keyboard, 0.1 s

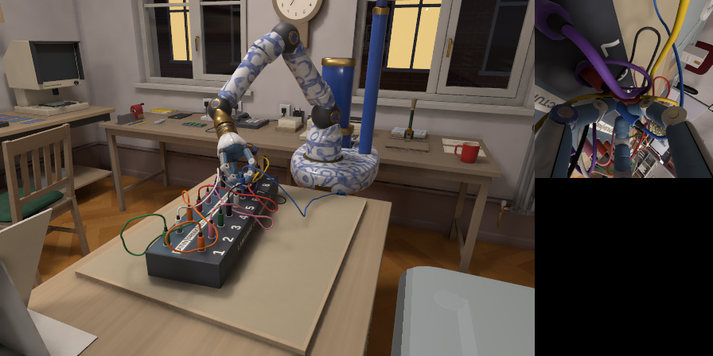R -66 360 900, 30 65 -70, 16 -76 -63, 15, tips 0 -19 146, 12 6 146, -13 5 146. Base. Camera 478, 0 36 93, 100 -1 0

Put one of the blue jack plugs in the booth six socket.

> f1 x15
